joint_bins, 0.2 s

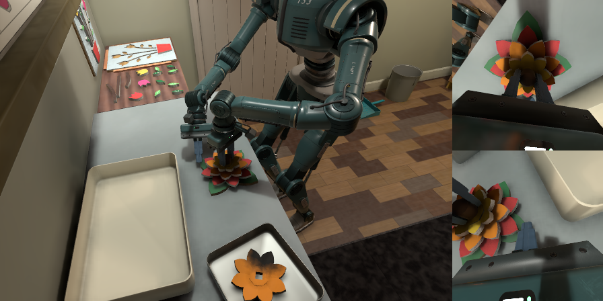R joints 45 -4 -51 58 -129 52 -30, 555 143 27, 27 63 -72, 92 -39 1, 0. L joints 63 43 -73 92 -109 88 160, 486 223 68, 0 -1 -100, 91 41 0, 29. Torso joints 421. Base. Camera 737 822 702, -28 -68 -68, -90 43 -5

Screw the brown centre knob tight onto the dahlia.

128 128 128 128 128 128 128 1 128 128 127 128 128 127 128 61 128 128 128 128
